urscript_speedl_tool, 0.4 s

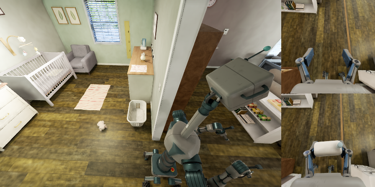R 846 980 153, 71 70 4, 4 2 -100, 61. L 863 992 436, 71 71 -4, -5 -1 -100, 85. Base. Camera 1233, 1 69 72, 100 -1 0

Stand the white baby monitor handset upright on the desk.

speedl(in_tool([0.000, 0.000, 0.001, 0.00, 0.00, 0.00]), a=5) # right
rq_move(133) # right
speedl(in_tool([0.000, 0.000, 0.001, 0.00, 0.00, 0.00]), a=5) # left
rq_move(30) # left
set_base([0.068, -0.007, 0.073])
